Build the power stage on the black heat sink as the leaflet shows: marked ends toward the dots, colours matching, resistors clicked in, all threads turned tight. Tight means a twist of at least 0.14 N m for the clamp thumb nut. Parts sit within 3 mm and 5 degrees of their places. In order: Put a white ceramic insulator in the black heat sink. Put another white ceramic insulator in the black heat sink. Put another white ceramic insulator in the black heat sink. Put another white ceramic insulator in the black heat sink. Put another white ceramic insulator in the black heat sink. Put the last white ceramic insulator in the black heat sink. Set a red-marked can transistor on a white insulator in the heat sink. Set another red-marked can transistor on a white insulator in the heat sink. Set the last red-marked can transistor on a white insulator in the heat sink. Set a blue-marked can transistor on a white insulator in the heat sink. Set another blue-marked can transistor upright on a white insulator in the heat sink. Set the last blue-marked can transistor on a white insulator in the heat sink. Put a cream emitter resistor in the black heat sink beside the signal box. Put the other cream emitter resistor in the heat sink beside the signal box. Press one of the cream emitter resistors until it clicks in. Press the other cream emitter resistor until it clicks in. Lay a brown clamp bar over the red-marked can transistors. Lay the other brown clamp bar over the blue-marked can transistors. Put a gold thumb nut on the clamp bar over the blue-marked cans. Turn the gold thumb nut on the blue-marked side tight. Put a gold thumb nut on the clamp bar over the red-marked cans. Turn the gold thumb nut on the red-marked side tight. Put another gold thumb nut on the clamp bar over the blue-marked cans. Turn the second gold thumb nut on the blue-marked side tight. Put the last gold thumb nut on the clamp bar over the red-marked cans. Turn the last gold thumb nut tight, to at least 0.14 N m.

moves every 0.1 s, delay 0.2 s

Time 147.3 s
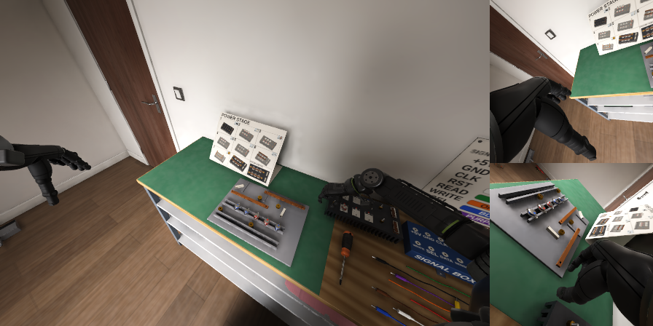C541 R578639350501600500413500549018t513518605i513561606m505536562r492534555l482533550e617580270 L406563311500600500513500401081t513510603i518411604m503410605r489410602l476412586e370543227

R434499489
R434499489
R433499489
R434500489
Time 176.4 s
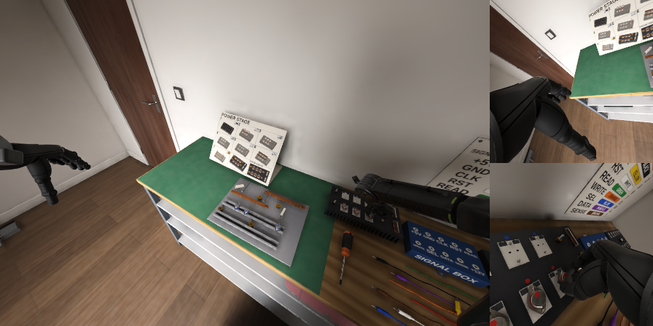C541 R628645342500600502600500495006t512527604i513554605m505538553r492534548l482534544e617562278 L406563311500600500513500401081t513510603i518411604m503410605r489410602l476412586e370543227

R500499499498501500500
R500499499497502500500
R500500499495503500500
R501500499495504500500e493499512
R500500499495504500500
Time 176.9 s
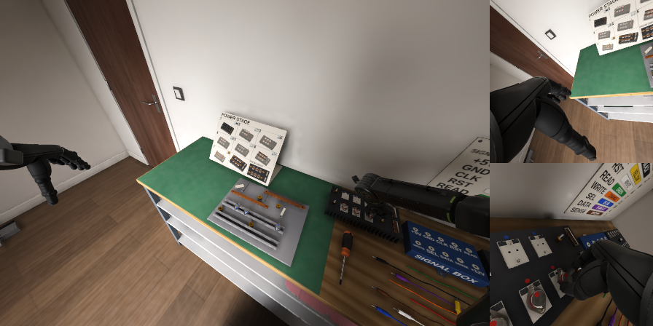C541 R628645342500600499600500494006t512527604i513554605m505538553r492534548l482534544e617562280 L406563311500600500513500401081t513510603i518411604m503410605r489410602l476412586e370543227

R500499500496503499500
R500499499497502499500
hold
hold
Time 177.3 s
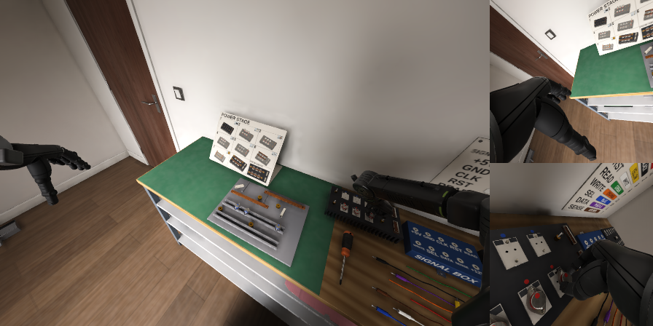C541 R628645342500600494600499490006t512527604i513554605m505538553r492534548l482534544e615562283 L406563311500600500513500401081t513510603i518411604m503410605r489410602l476412586e370543227

hold
R500501499501500500500
R500502500502500501500
R500503500
R500504499
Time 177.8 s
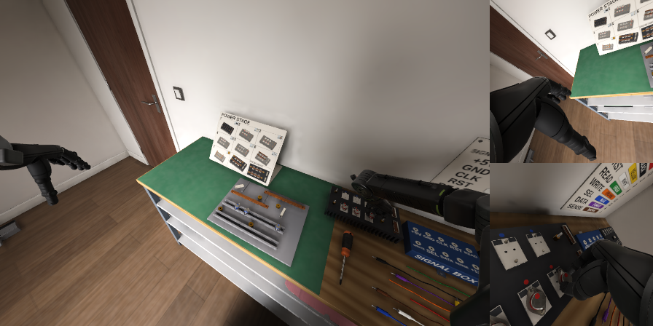C541 R628645342501600493599499489006t512527604i513554605m505538553r492534548l482534544e615562283 L406563311500600500513500401081t513510603i518411604m503410605r489410602l476412586e370543227

R500505499
R500505499
R500504499
R499503499
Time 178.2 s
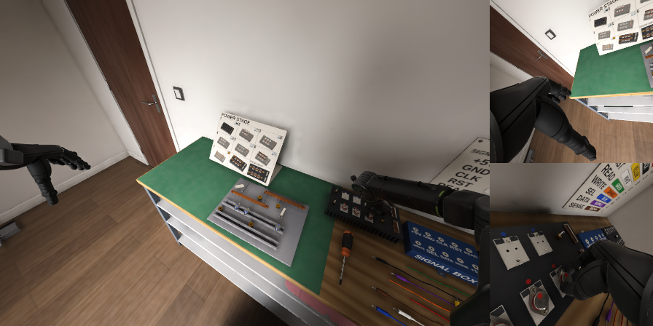C541 R628647342500600494599500490006t512527604i513554605m505538553r492534548l482534544e614563283 L406563311500600500513500401081t513510603i518411604m503410605r489410602l476412586e370543227

hold
hold
hold
Rt501506499i501493499
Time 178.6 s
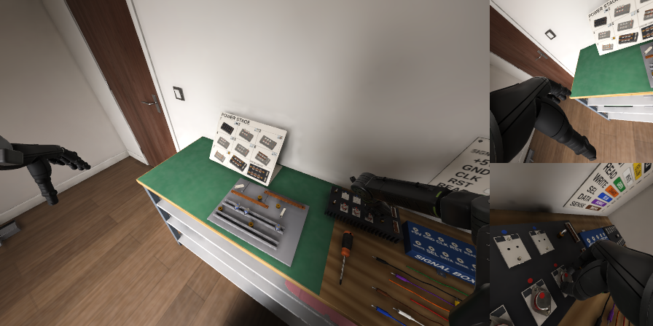C541 R628648342500600494599500489006t512527604i513554605m505538553r492534548l482534544e614563283 L406563311500600500513500401081t513510603i518411604m503410605r489410602l476412586e370543227

Rt500499500i500499500
Ri500501500
R500500499t500498500i500502500
Rt500498500i500502500
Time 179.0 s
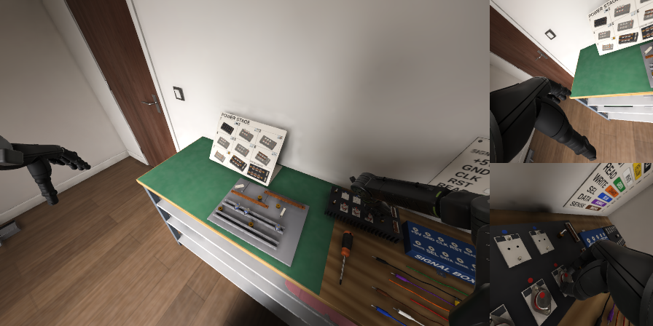C541 R628648342500600494599500490008t512526604i513555605m505538553r492534548l482534544e614563283 L406563311500600500513500401081t513510603i518411604m503410605r489410602l476412586e370543227

Rt500497500i500503500
Rt501493500i500506500m500499504r500500502l500499502
Ri500507500m500500505r500499505l500499503
Ri500503500m500500505
Ri500499500m500500505l501498503
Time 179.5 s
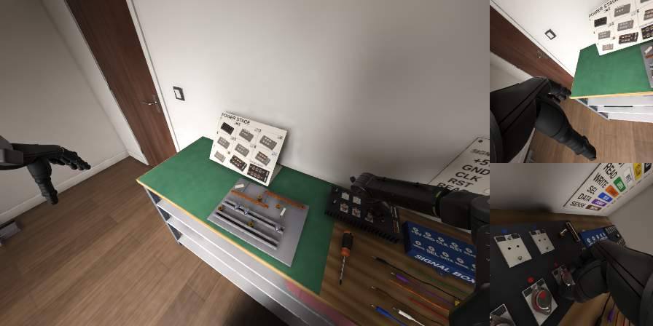C541 R628648342500600494599500489017t512520604i513561605m505537556r492534550l482534545e614563283 L406563311500600500513500401081t513510603i518411604m503410605r489410602l476412586e370543227

Ri500498500m500499504r500500502l501499502
Rm500499504r500500502l501499502
R500497499m500500502
R500492499r500500502l500500501
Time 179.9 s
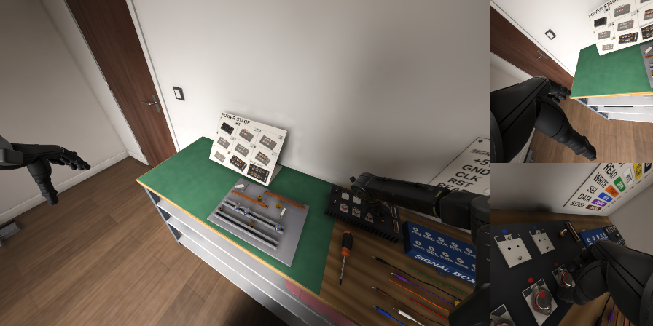C541 R628648342500600494599500489018t512518604i513561605m505536561r492533554l482532548e614563283 L406563311500600500513500401081t513510603i518411604m503410605r489410602l476412586e370543227

R498484499500499500500
R496476499500498500500e505487495
R484474501501494500500l500501501e504483497
R467479503501487500500e501483502
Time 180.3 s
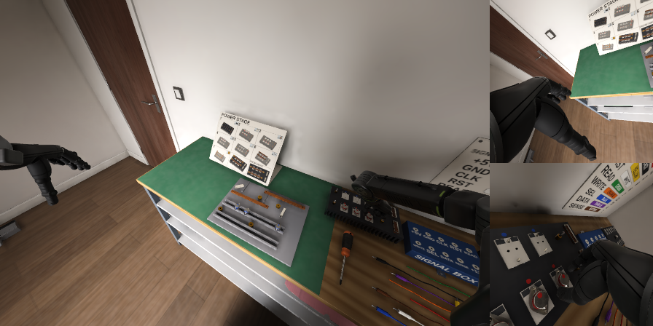C541 R628644342500600494600500490018t512518604i513561605m505537562r492533555l482532549e615562282 L406563311500600500513500401081t513510603i518411604m503410605r489410602l476412586e370543227

R452486505501481500500e497486507
R442493506500478500500
R438496507500477500500
R437499507500476500500
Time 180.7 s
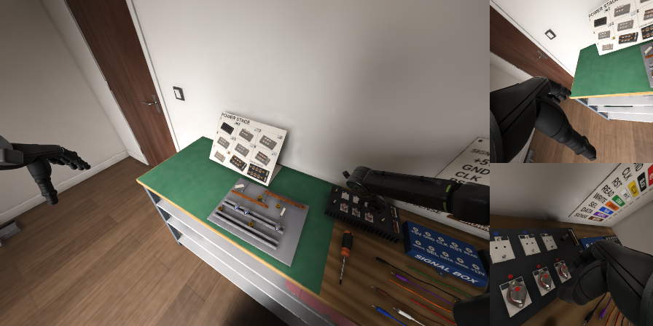C541 R614638344501600496600499509018t512518604i513561605m505537562r492533556l482533550e615556283 L406563311500600500513500401081t513510603i518411604m503410605r489410602l476412586e370543227

R437499507501476501500e486497519
R437499506501475501500e484497520
R437499506501475501500
R437499506501475501500
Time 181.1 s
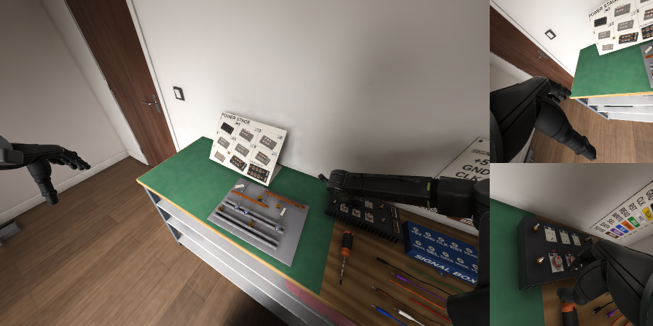C541 R593638347502600497593499536018t512518604i513561605m505537562r492533556l482533550e611555289 L406563311500600500513500401081t513510603i518411604m503410605r489410602l476412586e370543227

R437500507500476501500
R437500507500476501500
R437500507500476501500e472500525
R437499507501476501500e471499524
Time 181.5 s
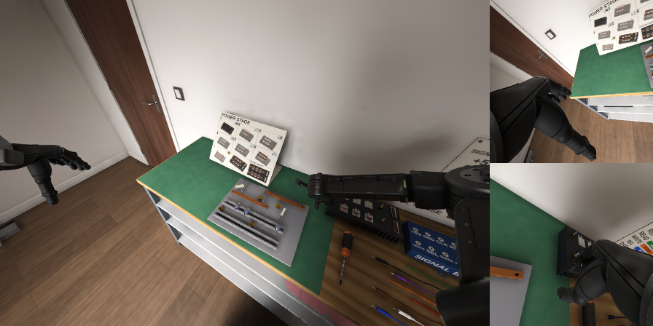C541 R571638350503600498579499561018t512518604i513561605m505537562r492533556l482533550e604556296 L406563311500600500513500401081t513510603i518411604m503410605r489410602l476412586e371543227

R437499507501475501500e470499523
R438499507501475501500e468501522
R438499507500475501500e469500520
R438499507500476501500e467502519
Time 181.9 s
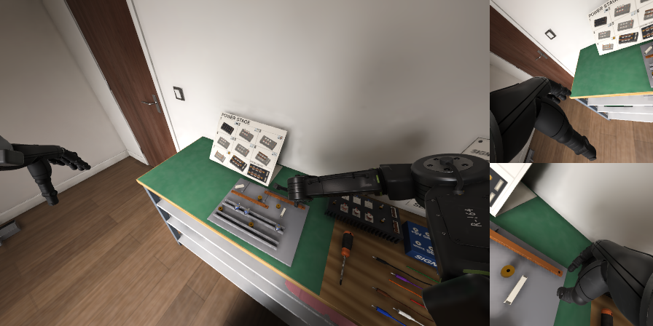C541 R550638352503600499558499581018t512518604i513561605m505537562r492533556l482533550e594556304 L406563311500600500513500401081t513510603i518411604m503410605r489410602l476412586e371543227

R438499507500476501500e465503518
R438499506500476502500e466501516
R438500506501476502500e463503515
R438500506501475502500e464503513
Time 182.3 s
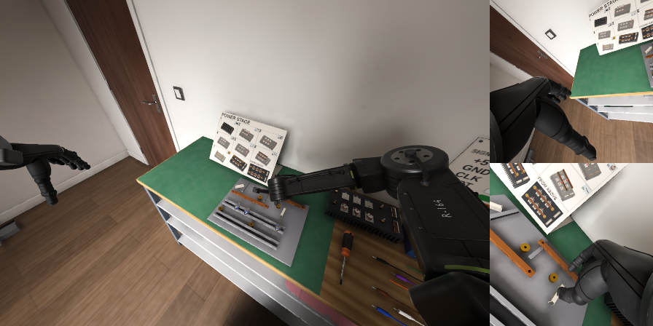C541 R529638355502600499533500594018t512518604i513561605m505537562r492533556l482533550e583556310 L406563311500600500513500401081t513510603i518411604m503410605r489410602l476412586e371543227

R438499507500475501500e461504512
R438499507500475501500e462504510
R441504507500477501500e462507508
R446514506500479502500e461513506
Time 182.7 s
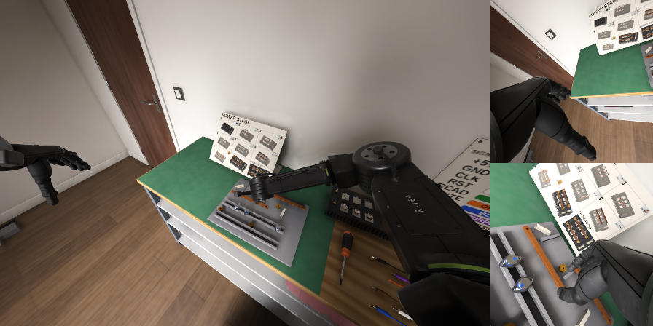C541 R507639358502600500505500600018t512518604i513561605m505537562r492533556l482533550e570558315 L406563311500600500513500401081t513510603i518411604m503410605r489410602l476412586e371543226

R458521505500483501500
R475524503
R490521501501495501500
R498516500
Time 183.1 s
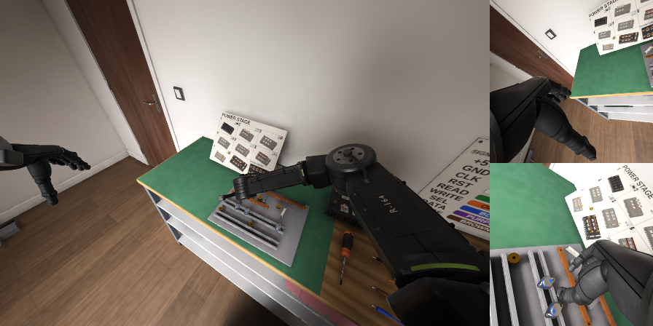C541 R492644360501600499484501599018t512518604i513561605m505537562r492533556l482533550e559562316 L406563311500600500513500401081t513510603i518411604m503410605r489410602l476412586e371543226

R501510499
hold
hold
hold
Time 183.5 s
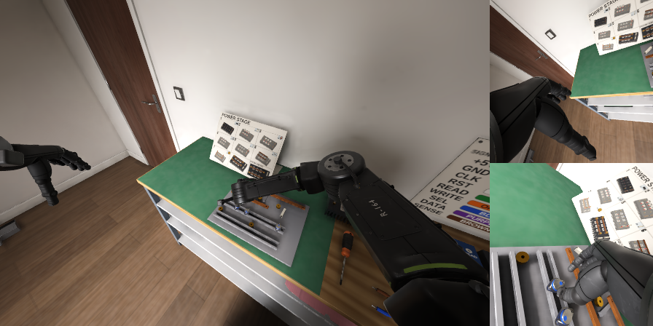C541 R491649360500600500482500598018t512518604i513561605m505537562r492533556l482533550e557565316 L406563311500600500513500401081t513510603i518411604m503410605r489410602l476412586e371543226

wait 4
R502500499
hold
hold
R503505500
R504510500
